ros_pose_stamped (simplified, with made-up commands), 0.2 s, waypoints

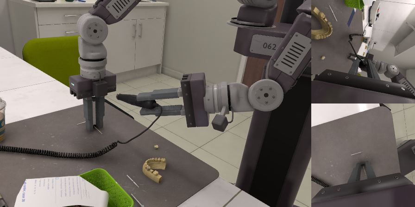R 439 -503 16, 1 0 -100, -92 40 -1, 20. L 458 -342 129, 21 -95 -24, 9 -23 97, 26. Camera 966 -87 393, -83 -37 -42, -44 90 7
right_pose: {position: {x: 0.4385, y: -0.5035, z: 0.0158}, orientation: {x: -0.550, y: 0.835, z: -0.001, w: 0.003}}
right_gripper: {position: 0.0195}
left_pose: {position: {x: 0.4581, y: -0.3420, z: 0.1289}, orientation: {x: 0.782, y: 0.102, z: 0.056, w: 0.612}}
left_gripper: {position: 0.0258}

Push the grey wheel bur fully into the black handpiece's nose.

right_pose: {position: {x: 0.4386, y: -0.5033, z: 0.0157}, orientation: {x: -0.550, y: 0.835, z: -0.001, w: 0.003}}
right_gripper: {position: 0.0000}
left_pose: {position: {x: 0.4579, y: -0.3413, z: 0.1290}, orientation: {x: 0.781, y: 0.101, z: 0.058, w: 0.613}}
left_gripper: {position: 0.0001}
